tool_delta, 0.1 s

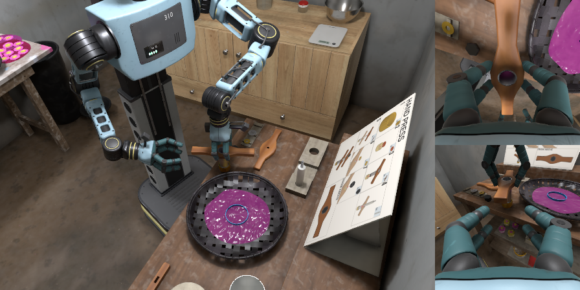R -208 864 783, 97 24 -1, -1 0 -100, 55, tips 19 -36 131, 19 35 131, -19 35 131, -19 -36 131. L -49 848 783, 2 100 0, -14 0 -99, 43, tips 19 29 130, 19 -30 131, -19 -31 130, -19 31 131. Base. Camera 1745, -6 72 69, 100 8 0

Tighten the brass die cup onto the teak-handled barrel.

R500499500500500500501t500500500i500500500m500500500r500500500 L500499496501500445485t500482495i502530490m502532488r502469489 B500500500
